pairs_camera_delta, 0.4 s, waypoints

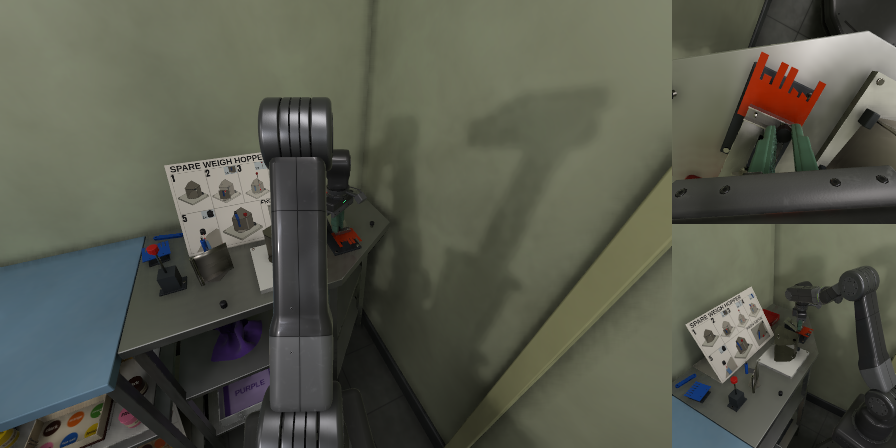R 6 9 870, 0 81 59, -59 48 -65, 16. Base. Camera 601, 0 -81 -59

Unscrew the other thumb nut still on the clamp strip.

position x=+0 y=+0 z=-1 rotation rx=+0.0 ry=-44.8 rz=-32.7 grip=-7 | base forward=+0 left=+0 turn_left=+0.0
